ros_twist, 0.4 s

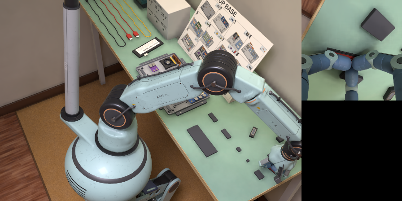R 260 -465 5, 7 23 -97, 13 96 24, 3, tips 0 -9 132, 8 5 132, -8 5 132. Base. Camera -512 -629 1199, 44 45 -78, 71 -70 0

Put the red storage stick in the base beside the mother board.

twist: {linear: {x: 0.004, y: -0.015, z: -0.004}, angular: {x: 0.00, y: 0.00, z: 0.00}}
gripper: {position: 0.004}
thumb: {thumb_x: 0.000, thumb_y: 0.000, thumb_z: 0.000}
index: {index_x: 0.000, index_y: 0.000, index_z: 0.000}
middle: {middle_x: 0.000, middle_y: 0.000, middle_z: 0.000}
cmd_vel: {linear: {x: 0.000, y: 0.000}, angular: {z: 0.000}}
